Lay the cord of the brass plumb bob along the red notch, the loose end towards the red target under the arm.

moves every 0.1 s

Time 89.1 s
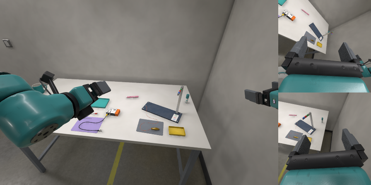C533 R618564355497534594596474512094 L466559342532530590576436495094

hold
R498502501
R495505503500500499500
R490510506500499497500
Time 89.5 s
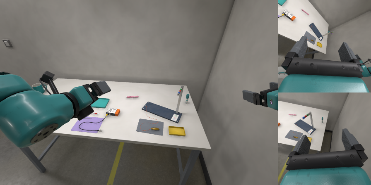C533 R616565356498534594595473512094 L466559342532530590576436495094

R485515509499498496500
R478522513498498495500
R470529517497497494500
R465532520496496492500
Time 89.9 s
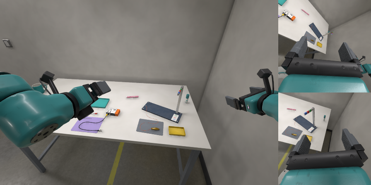C533 R605576363497538593592465517094 L466559342532530590576436495094

R464533521495496491500
R462533521494495491500
R461534521493494491500
R461534521493494490500
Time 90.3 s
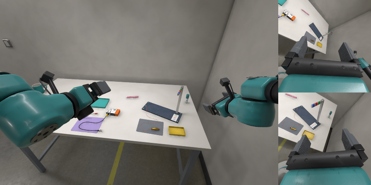C533 R589591372496547588585454528094 L466559342532530590576436495094

R461534521492494489500
R461533521490494488500
R461533521489494488500
R462532520489493488500
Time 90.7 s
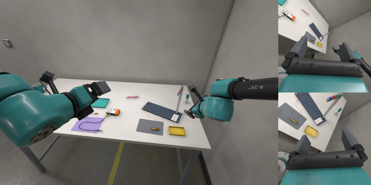C533 R571605382499559580572445542094 L466559342532530590576436495094

R462533520489493487500
R463533520489493486500
R465531519489493486460
R467531518489494487460
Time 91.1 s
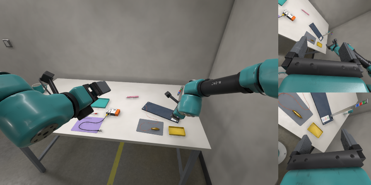C533 R556620390505572569554440558084 L466559342532530590576436495094

R468530517489494487460
R469529517488494486465
R471529516488494487500
R473529515488494488500
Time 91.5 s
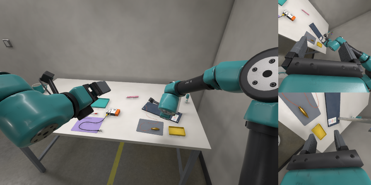C533 R542633398515581556536442573048 L466559342532530590576436495094

R475528514487495488500
R477528513486495488500
R480527511486495488500
R482526509486496490500
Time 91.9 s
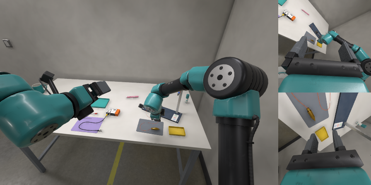C533 R533645403527588540520454587045 L466559342532530590576436495094

R485526509485496491500
R489526507484496492500
R491525505483496493500
R495522504483497494500
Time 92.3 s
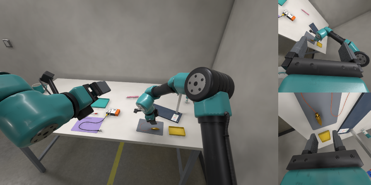C533 R528656406536591519511476596045 L466559342532530590576436495094

R498521502483498495500
R500517500485498497500
R502513499488498498500
R502508499492499499500
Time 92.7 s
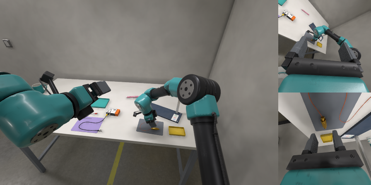C533 R528663406541591500507496600045 L466559342532530590576436495094

R502506499495500500500
R501503500497500500500
hold
R500500500
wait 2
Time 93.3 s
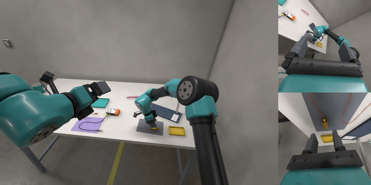C533 R529664406541591497507500600045 L466559342532530590576436495094

R502501500
R503504500
R507508501
R510513501
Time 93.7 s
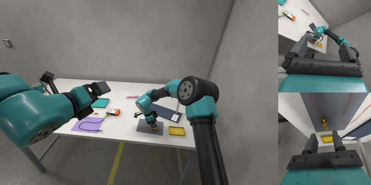C533 R530666406541591497507500600045 L466559342532530590576436495094

R512516500500501500500
R512518500
R510517500
R506515500
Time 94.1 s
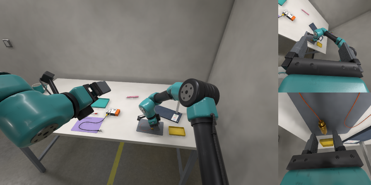C533 R535673406541591497508500600045 L466559342532530590576436495094

R504511500
R503508500
R502505499
hold
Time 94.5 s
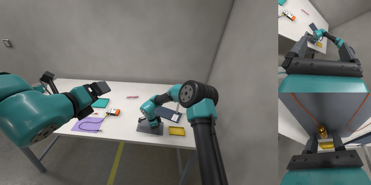C533 R537677406541591497508500600045 L466559342532530590576436495094

R500500500
R500500500500500500460
R500500500500500500460
R500500500500500500460
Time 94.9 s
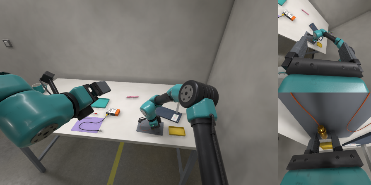C533 R537677406540591497508500600031 L466559342532530590576436495094

hold
hold
hold
hold
hold
